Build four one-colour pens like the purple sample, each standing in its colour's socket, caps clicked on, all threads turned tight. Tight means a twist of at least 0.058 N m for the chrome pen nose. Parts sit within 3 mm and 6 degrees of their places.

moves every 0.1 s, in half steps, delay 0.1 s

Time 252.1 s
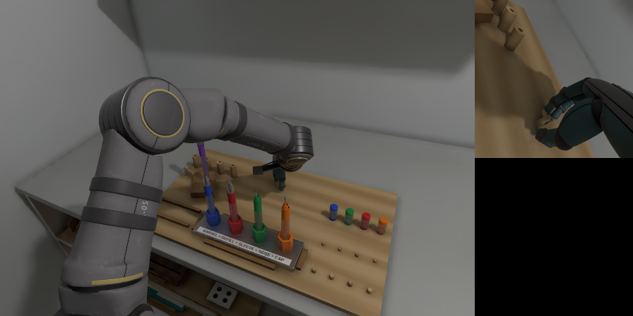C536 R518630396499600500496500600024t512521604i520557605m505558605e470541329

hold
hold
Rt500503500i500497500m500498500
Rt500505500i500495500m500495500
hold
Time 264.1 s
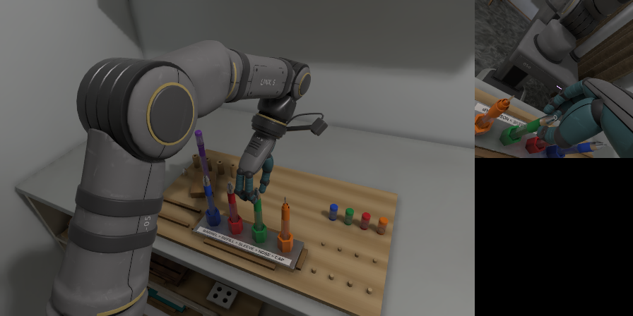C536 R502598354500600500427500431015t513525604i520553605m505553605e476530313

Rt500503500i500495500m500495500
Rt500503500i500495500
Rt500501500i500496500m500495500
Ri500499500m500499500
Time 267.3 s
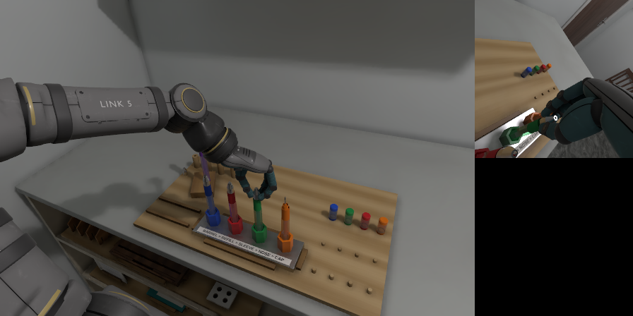C536 R502598353501600500597499477006t513529604i520547605m506548605e425529298

R503502501501618502500
R503502501501616502500
R504502498500588500500
hold
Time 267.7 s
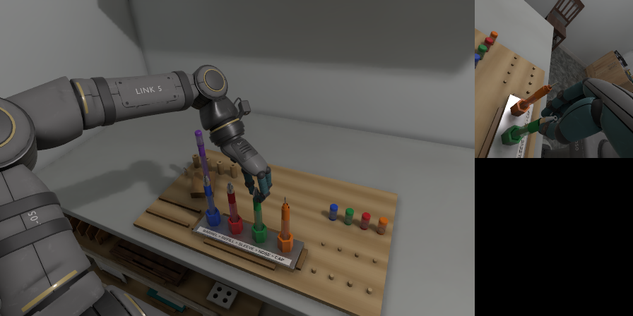C536 R502598354500600500555500416006t513529604i520547605m506548605e428540319

R501500497501514502500t502510496m499494497
R502500499501502502500
hold
Rt502509497i499496498m500495498
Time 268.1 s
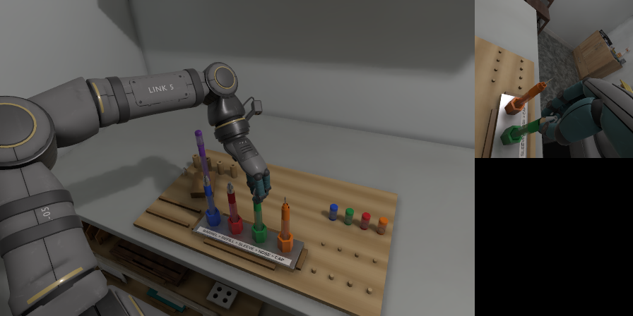C536 R502598354500600500544500410006t513529604i520547605m505548605e430542323

Rt501504499i499498499m500498499
Rt499500500i500501500m500501500
Rt500499500i500501500
Rt500498500i500502500m500502500
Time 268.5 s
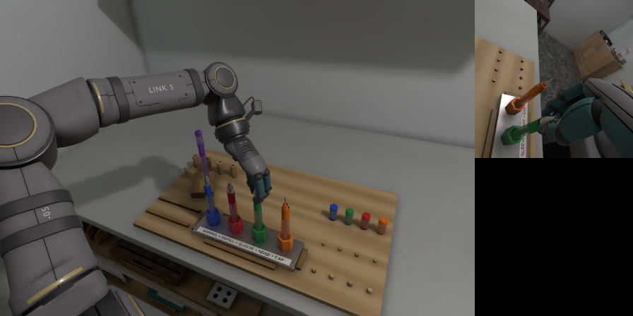C536 R502598354500600500545500411008t513528604i520549605m505549605e430542323

Rt500498500i500502500m500502500
Rt500496500i500504500m500504500
Rt500497500i500503500
Rt500499500i500504500m500503500
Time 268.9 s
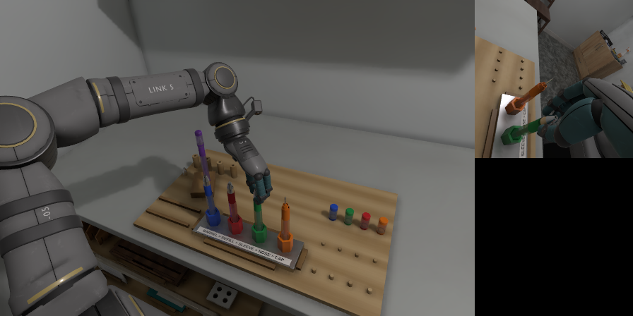C536 R502598354500600500545500411015t513525604i521552605m505552605e430542323

Rm500502500
R502498499500498500500t500500501
R502498499500470500500t500499500
R502498499500428500500
R499498498500398500500
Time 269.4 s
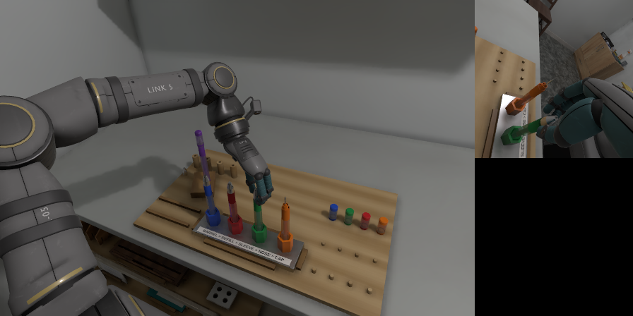C536 R502598354500600500550500413017t513524605i521555605m505554605e429541322

R499498498500386500500
R502500499500384500500
R502500499500382500500
R502500499501382497500
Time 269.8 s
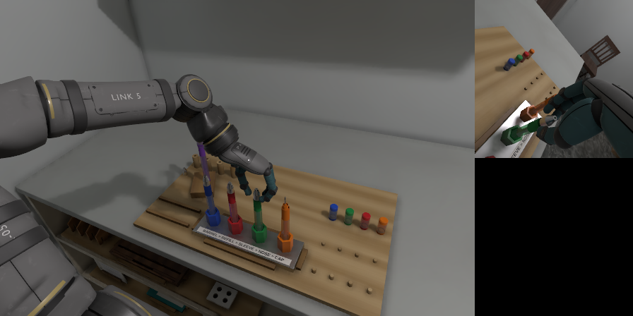C536 R502598353500600500594500466018t513524604i521555605m505554605e425532304

R502500499501382497500
R503500501500386500500
R503500501500390500500
R503500501500394500500
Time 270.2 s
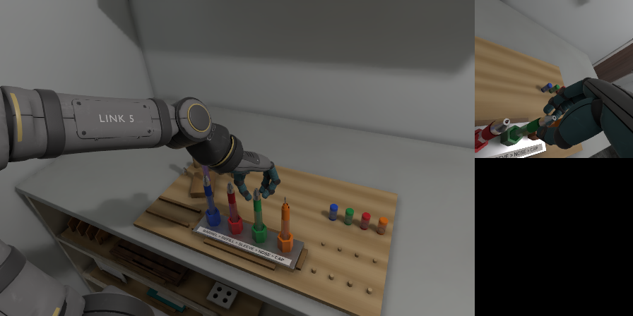C536 R502598353499600500587501549018t513524604i521555605m505554605e437521279

R504500500499396498500
R504500500499398498500
R504500500500396500500
R504500500502392499500
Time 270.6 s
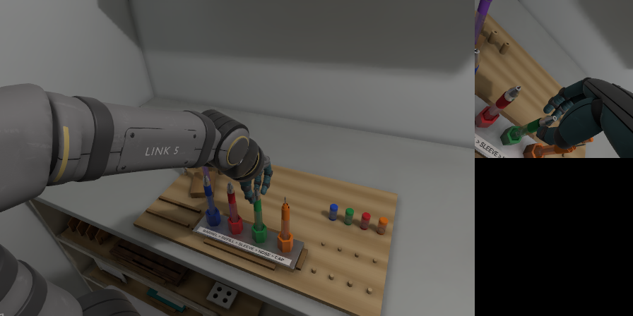C536 R502598353500600499546501589018t513524604i521555605m505554605e450519272

R504500503502388499500
R504498503502384499500
R504498503502382499500
R504500503502382499500
